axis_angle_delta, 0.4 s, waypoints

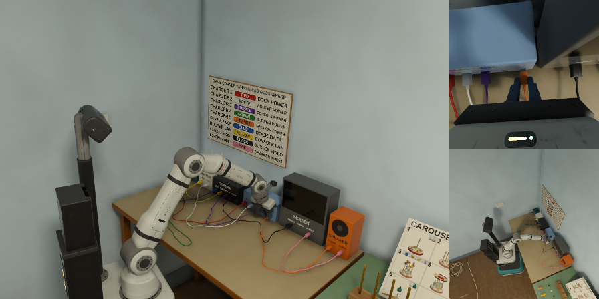R 701 62 44, 42 11 -90, 26 -96 0, 16. Base. Camera -265 -1194 970, 46 81 -36, 87 -49 3

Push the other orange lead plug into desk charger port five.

position: 1.2 0.3 0.0; rotation: 0.17 -0.97 -0.15 0.3; gripper: 0.8
base: 0.0 0.0 0.0
